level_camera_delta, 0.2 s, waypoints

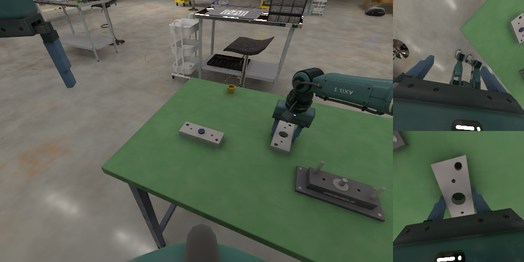R 305 449 466, -1 100 0, -89 -1 46, 58. L -277 147 279, 0 100 -1, 98 0 18, 110. Base. Head 1 43. Camera 1346, 0 68 74, 100 0 0

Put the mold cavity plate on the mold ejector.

R500489500500502500488 L500500500 B500500500
